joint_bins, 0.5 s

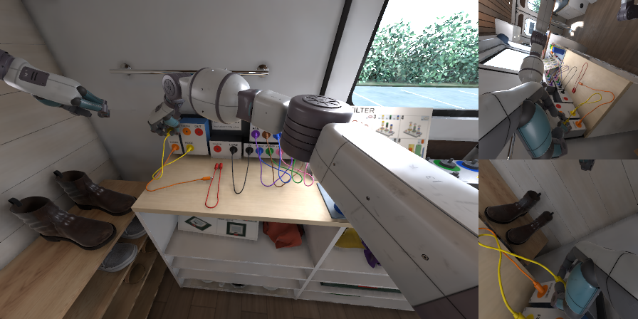R joints 128 -3 -87 54 93 -52 -40, 910 309 131, 39 -3 -92, 3 100 -2, 0, tips 25 45 132, 27 72 135, 9 56 78. L joints 137 79 -83 98 124 -64 -90, 744 437 282, 64 -5 -76, 8 100 0, 13, tips 24 -35 133, 26 -82 135, 9 -54 93. Torso joints 289. Base. Head 0 35. Camera 262 0 455, 81 0 -58, 0 -100 0

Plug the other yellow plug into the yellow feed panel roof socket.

127 126 130 121 130 126 122 0 128 130 126 127 128 130 128 128 128 128 128 128 128 128 128 128 29 128 128 128 128 128 128 128 128 128 128 128 128 128 128 128
